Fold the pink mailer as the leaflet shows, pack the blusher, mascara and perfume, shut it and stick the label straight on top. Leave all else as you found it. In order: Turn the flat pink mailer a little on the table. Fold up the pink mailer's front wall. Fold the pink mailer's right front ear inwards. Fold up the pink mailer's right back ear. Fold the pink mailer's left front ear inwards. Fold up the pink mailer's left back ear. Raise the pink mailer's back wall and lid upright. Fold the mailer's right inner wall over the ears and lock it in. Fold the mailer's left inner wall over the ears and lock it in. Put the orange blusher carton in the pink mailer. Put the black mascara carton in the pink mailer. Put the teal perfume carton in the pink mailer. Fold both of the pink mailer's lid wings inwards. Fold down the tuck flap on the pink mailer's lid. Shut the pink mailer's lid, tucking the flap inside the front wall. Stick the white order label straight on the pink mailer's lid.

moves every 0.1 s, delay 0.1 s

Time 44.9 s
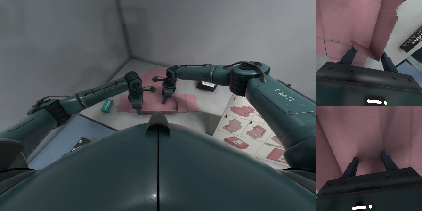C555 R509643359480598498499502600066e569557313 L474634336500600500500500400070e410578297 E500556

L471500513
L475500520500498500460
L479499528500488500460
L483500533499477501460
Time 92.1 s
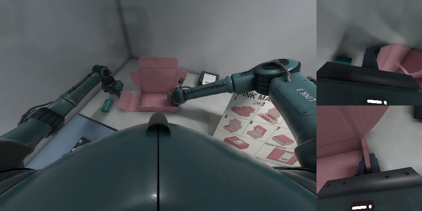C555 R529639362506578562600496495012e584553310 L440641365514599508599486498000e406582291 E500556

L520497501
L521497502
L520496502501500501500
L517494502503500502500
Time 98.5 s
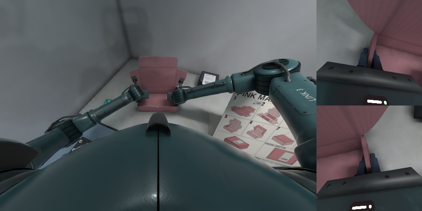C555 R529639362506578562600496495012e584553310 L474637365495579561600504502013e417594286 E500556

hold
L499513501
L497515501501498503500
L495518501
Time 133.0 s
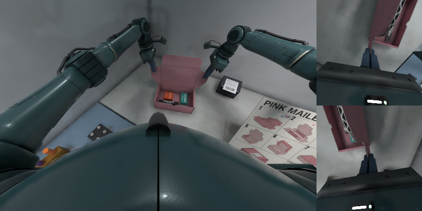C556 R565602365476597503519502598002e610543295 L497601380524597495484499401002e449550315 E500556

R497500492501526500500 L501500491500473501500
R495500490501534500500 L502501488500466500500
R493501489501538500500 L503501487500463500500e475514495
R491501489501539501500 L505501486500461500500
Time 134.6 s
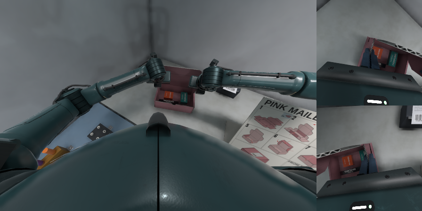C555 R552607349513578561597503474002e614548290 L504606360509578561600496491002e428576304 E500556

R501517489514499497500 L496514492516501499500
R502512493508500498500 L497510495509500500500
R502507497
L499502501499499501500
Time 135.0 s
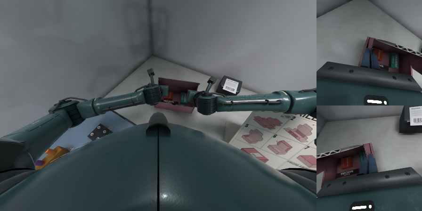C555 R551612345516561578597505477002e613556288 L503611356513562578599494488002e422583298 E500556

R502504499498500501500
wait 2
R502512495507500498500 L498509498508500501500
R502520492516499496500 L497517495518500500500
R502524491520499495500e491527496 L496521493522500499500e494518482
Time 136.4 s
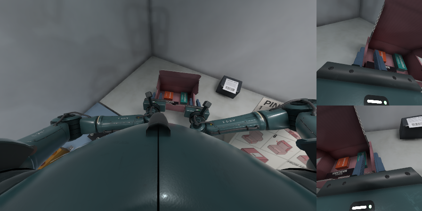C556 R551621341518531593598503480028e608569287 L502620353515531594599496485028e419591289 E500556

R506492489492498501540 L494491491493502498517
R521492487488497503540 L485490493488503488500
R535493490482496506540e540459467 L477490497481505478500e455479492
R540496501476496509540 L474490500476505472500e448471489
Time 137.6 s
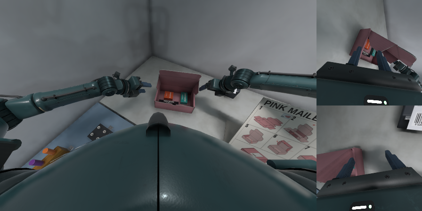C556 R574619355486588546597521489090e625539277 L488607352565559548565424505045e388563287 E500556

R492508519485496508500e482514524 L502488504482502485500e502504500
R485509518486496508500 L503488503481503485500e506516498
R484509518486496507500 L503486502481504484500e508519498
R482509518486496507500 L504486501480504484500e511518501
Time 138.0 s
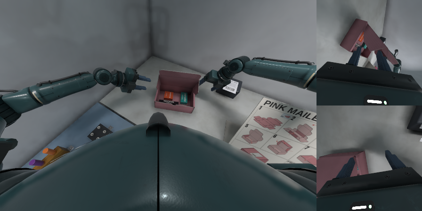C556 R571622364474593525595530489090e617544287 L488602354579554531548416525045e388563288 E500556

R479509518486497507500 L503485502479504484500e512514504
R477510518486497507500 L503484503478504483500
R469510517487497507500 L504483504475505482500
R457510514489497506500 L507480504471507479500
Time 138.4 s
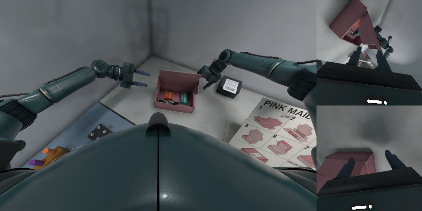C556 R562626371463593503592537487090e601550301 L489596355591540511530418549045e393570289 E500556

R450510510492498504500 L510479504470508479500
R451510508495499502500 L513482503472508481500
R455509507498500501516 L515485501476507485500e532513513
R461507504 L512490500484505490500e524512507
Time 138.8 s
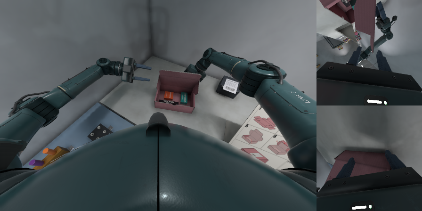C556 R542630376456589489589542484090e574558311 L494588356599512489516439578045e405575295 E500556

R467505502e454504501 L507495500491503494500e515508503
R480504500e477502501 Le506504501
R490503497e513499501
R500501497e525499501 L501501500500500500500
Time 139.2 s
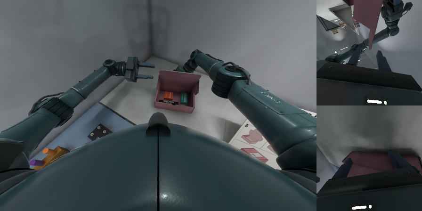C556 R528633377455589488589543484106e557560312 L497585357598500482515451586045e413578297 E500556

Re512499501 L501500500
R500499500500500500500
R500500500
L501500500
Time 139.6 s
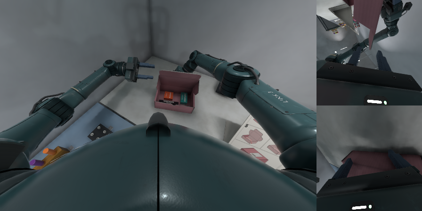C556 R528633376456589489589542484106e563559312 L497585357598500482515451586045e413579297 E500556

L506499500499500501500
L512499499498500501500e509507500
L520499498498500500500e513508501
L525500497498500500460
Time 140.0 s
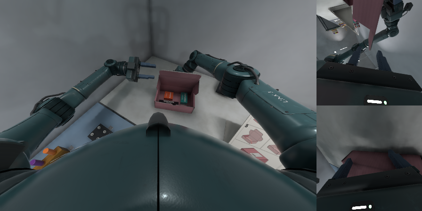C556 R528633376456589489589542484106e563559312 L499584357598500483516453587045e414579297 E500556

L521500498499500500460
L513500498500500500460
L506500499
hold
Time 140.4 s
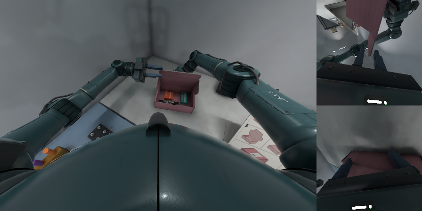C556 R528633376456589489589542484106e563559312 L508585355598500482516454587023e419581298 E500556

hold
hold
L500502498504500499500
L499503496509500498500
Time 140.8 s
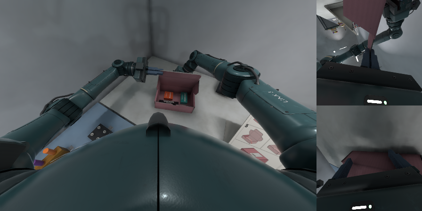C556 R528633376456589489589542484106e563559312 L508584355598500482516454587002e419581298 E500556

L499506494516499497500
L499508492522499496500
L498511489528500495500
L498514488533500495500
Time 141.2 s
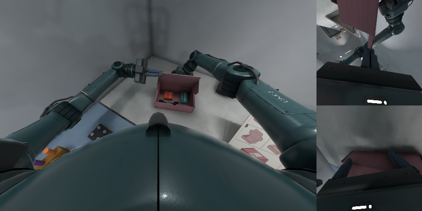C555 R528633376456589489589542484106e563559312 L508586353598500483513435575002e418584296 E500556

L498516489536500494500e500513489
L499516491536500494500e501511490
L499517493536500494500
L499518494536500494500
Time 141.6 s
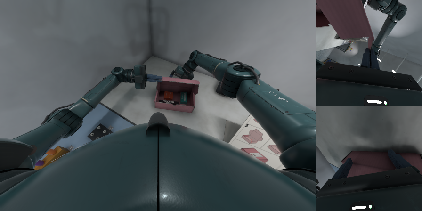C555 R528633376456589489589542484106e563559312 L507591349599500483506406535002e418588291 E500556

L499518496537500494500
L500516498538500494500
L500516500538500493500
L500515501538500493500e509505498
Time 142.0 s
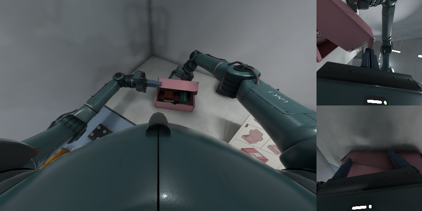C556 R528633376456589489589542484106e563559312 L507598347598500482497402483002e421593288 E500556

L501513502534499494500
L501510503528499495500
L500505502514500497500
L500498499497500500500
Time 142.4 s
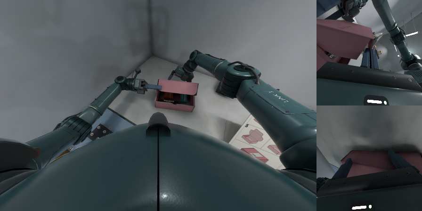C556 R528633376456589489589542484106e563559312 L507603348598500482489422439002e425594288 E500556

L500493497483500502500
L499489496474500503538
L499487497470500504500
L499488499469500505500e489494502
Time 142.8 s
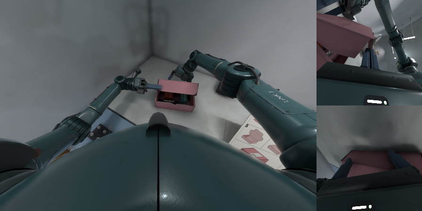C556 R528633376456589489589542484106e563559312 L507601347598500482492411455005e423594287 E500556

L499489500470500504500
R500500500500500500484 L496488501472500504500
R504500500 L487490503478500503500
R508500499 L477493505486500503524
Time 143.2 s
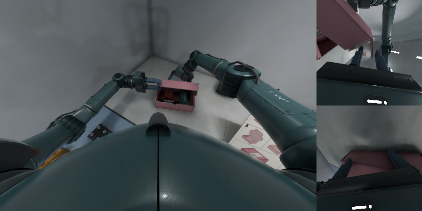C556 R528633376456589489589542484102e563559312 L506596346598500482500400497040e419592288 E500556

R512500498 L474493507498501506500
R515500498499500500500 L476489509509502510500
R512500499 L481484511520504515500
R506501498 L486482513528506519500
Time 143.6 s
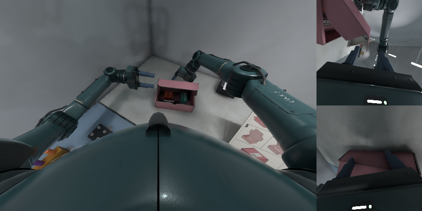C556 R533633375456589488589542484090e568559312 L496592350598508482509400503060e413587290 E500556

L491482513530508520500e491466522
L497485512528510520500e497467521
L507490511527513520500e508468524
L517494510527516521500
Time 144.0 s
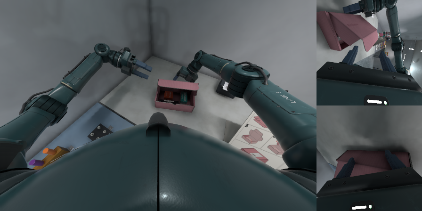C556 R534633375456589488589542484090e569559311 L492585355589542482533414461064e409574299 E500556

R500500500 L523496510526519522500
L526497509525521522500
L526499507523523522500
L526501505521525523500
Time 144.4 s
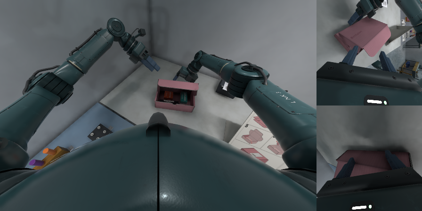C556 R534633375456589488589542484090e569559311 L501583359565574483538449423064e421561310 E500556

L527504502517527524500
L528507498515529524500
L530509495512530523500
L532510495509528522500
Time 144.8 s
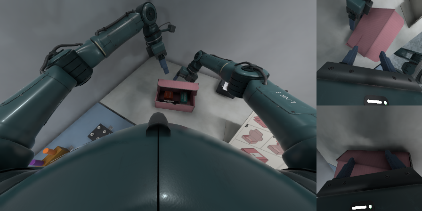C556 R534633375456589488589542484090e569559311 L512585360530595487514483403064e442548316 E500556

L530510495506522517500
L525508496504514511500
L513505497502507506500
L505501499
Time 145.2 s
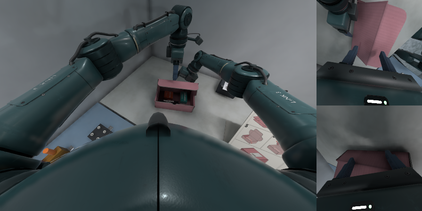C556 R534633375456589488589542484090e569559311 L524589358501600492485492402064e466541313 E500556

hold
hold
R500500501500499500500 L500505499501500499500
R499500501501498500500 L500511498503499499500
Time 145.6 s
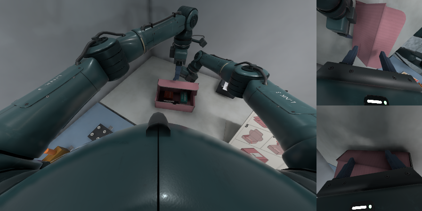C556 R534633375456589488589542484090e569559311 L525589358499600493483493402064e469540312 E500556

L499516496504498499500
L499518495504498499500e486510505
L498518493
L498516491500500500497
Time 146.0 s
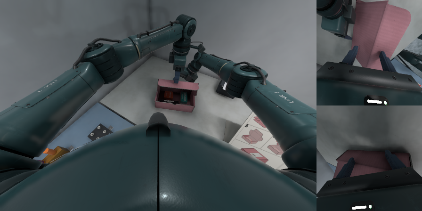C556 R534633375456589488589542486090e568559312 L525595356500600498484498401064e464544314 E500556

L498515491499500500500
L499514493499500500492
L499516495
L499518497501500500491
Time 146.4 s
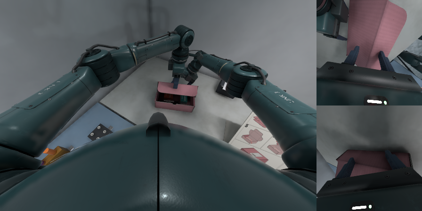C555 R534633375456589488589542486090e568559312 L524601352500600497484497401054e460548314 E500556

L499519498505500500500
L499518500511499499494
L499517501517499498500
L498516500521499498497
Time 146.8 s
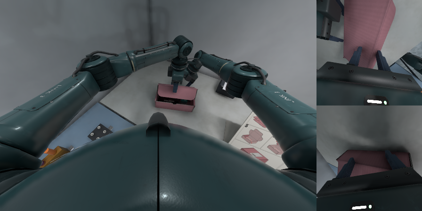C555 R534633376456589489589542486090e568559312 L524607350501600503484504401042e457552314 E500556

L498515498521500498500
L498515498520500498500e482506500
L498516498518499498500e487506499
L498517498515499498500
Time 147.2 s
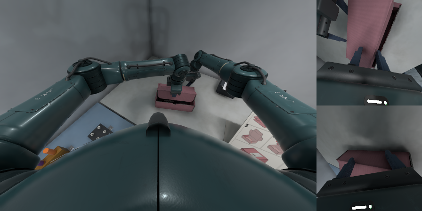C555 R534633376456589489589542485090e568559312 L524613348505595531485531406039e448556315 E500556

L498517497
L498516496502500500508
L498513496498500500500
L498510496495500501513
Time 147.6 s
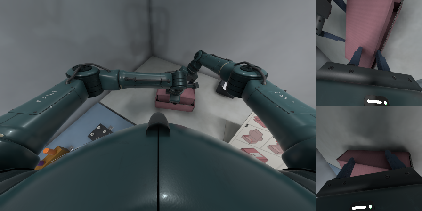C555 R534633376456589489589542485090e568559312 L524619346507590543486543411045e445559314 E500556

L499508494490500502500
L499508493487500502506
L499509493485500502500
L499511494485500502500
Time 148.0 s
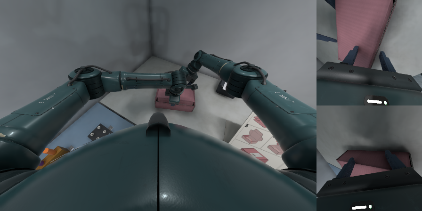C556 R534633375456589488589542486090e568559312 L523623344506595532485532407063e446561313 E500556

L500511496489500501500
L500510498495500501500
hold
L500503499
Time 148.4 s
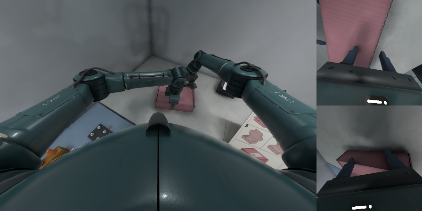C556 R534633375456589488590542486090e568559312 L523627342503598518485518403063e449563312 E500556

hold
hold
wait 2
Re497507499
R500501500
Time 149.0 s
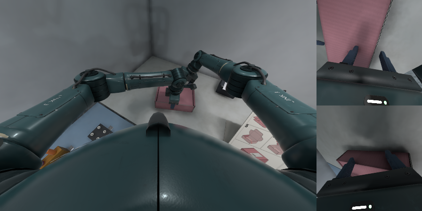C556 R534633375456589488590542486090e568559312 L523627342503598518485518403063e449563312 E500556

R500502498499500500500e497509499
Re498507498
hold
R500500500e497506498
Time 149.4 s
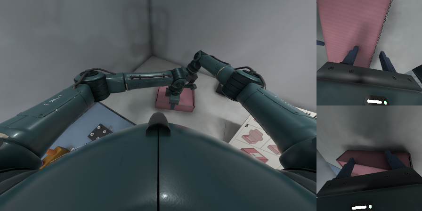C556 R534633375456589488589542486090e567563311 L523627342503598518485518403063e449563312 E500556

R499501499e497508499
Re497508498
R499501499500499500500
Re495504499
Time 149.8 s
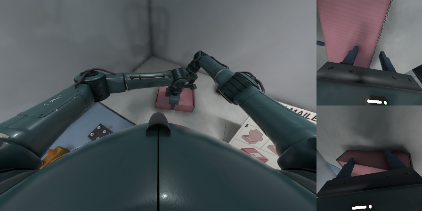C556 R534633375456589488589542486090e566565310 L523627342503598517485518403062e449563312 E500556

hold
Re494505499
R499500499
Re494505499
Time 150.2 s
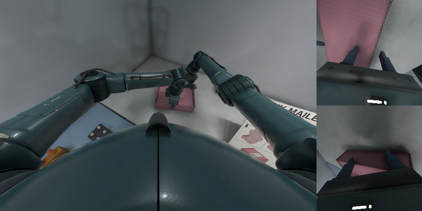C556 R534633375456589488589543486090e564567309 L523627342503598517485518403062e449563312 E500556

hold
Re495502500
hold
hold
